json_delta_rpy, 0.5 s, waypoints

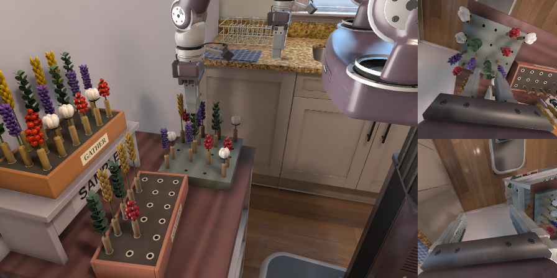R 285 -301 247, 0 0 -100, 0 100 0, 94. L 453 63 184, -1 0 -100, -19 98 0, 34. Base. Camera 196 694 511, 27 -80 -54, -95 -32 -1

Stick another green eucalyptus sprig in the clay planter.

{"right": {"position": {"x": 0.2, "y": 0.0, "z": 0.0}, "rotation": {"roll": -0.1, "pitch": -0.1, "yaw": 0.0}}, "left": {"position": {"x": 0.0, "y": 0.0, "z": -14.9}, "rotation": {"roll": -0.1, "pitch": -0.1, "yaw": 0.0}}, "base": {"forward": -0.2, "left": 0.2, "turn_left": 0.0}}
